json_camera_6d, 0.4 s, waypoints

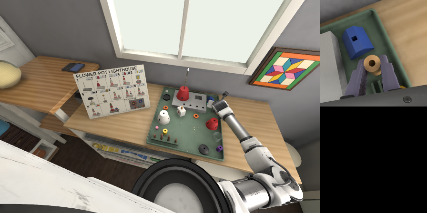R 386 -9 852, 29 -5 95, 92 30 -27, 21. Base. Camera 697, 0 -63 -78
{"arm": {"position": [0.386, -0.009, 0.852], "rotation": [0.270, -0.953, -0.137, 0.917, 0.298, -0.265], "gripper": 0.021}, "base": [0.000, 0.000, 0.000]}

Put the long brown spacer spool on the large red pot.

{"arm": {"position": [0.308, -0.098, 0.770], "rotation": [0.234, -0.963, -0.132, 0.937, 0.260, -0.235], "gripper": 0.000}, "base": [0.000, 0.000, 0.000]}
